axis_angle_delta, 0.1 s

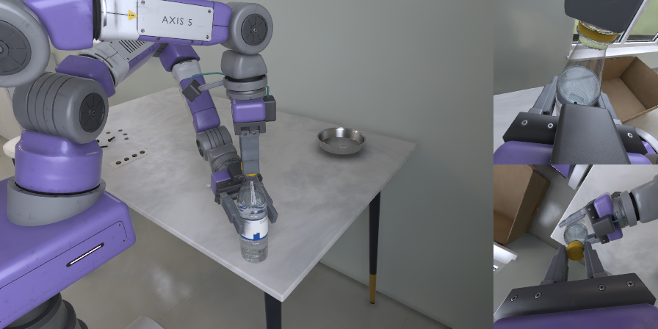R 291 354 219, 0 0 -100, -71 70 0, 30. L 305 348 99, 85 -40 -34, -42 -91 0, 59. Camera 645 -51 510, -58 65 -48, 76 64 -5

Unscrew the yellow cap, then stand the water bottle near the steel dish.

right position: 0.0 0.0 -0.2; rotation: -0.01 0.02 1.00 25.5; gripper: 0.0
left position: 0.1 -0.1 -0.1; rotation: 0.30 0.70 -0.65 0.2; gripper: 5.4
